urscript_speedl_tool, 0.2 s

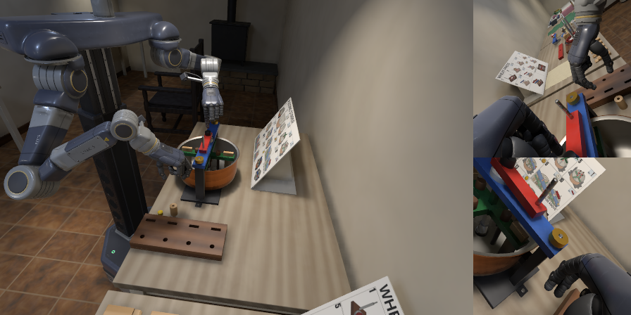R -175 529 631, -1 100 2, 97 0 25, 46, tips 15 16 125, 24 77 125, 6 77 125, -10 40 66, -21 39 60. L -81 440 838, 4 97 -24, -15 24 96, 0, tips 21 -44 80, 18 -48 125, 7 -43 74, -10 -40 66, -22 -39 60. Base. Camera 696, 4 57 82, 100 -7 0

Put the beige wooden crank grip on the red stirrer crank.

speedl(in_tool([-0.055, -0.042, 0.223, -0.01, -0.02, 0.00]), a=5) # right
rq_move(131) # right
set_thumb([0.000, 0.000, 0.000]) # right
set_index([0.000, 0.000, 0.000]) # right
set_middle([0.000, 0.000, 0.000]) # right
set_ring([0.000, 0.000, 0.000]) # right
set_little([0.000, 0.000, 0.000]) # right
speedl(in_tool([0.000, 0.000, 0.000, 0.00, 0.00, 0.00]), a=5) # left
rq_move(255) # left
set_thumb([0.000, 0.000, 0.000]) # left
set_index([0.000, 0.000, 0.000]) # left
set_middle([0.000, 0.000, 0.000]) # left
set_ring([0.000, 0.000, 0.000]) # left
set_little([0.000, 0.000, 0.000]) # left
set_base([0.000, 0.000, 0.00])
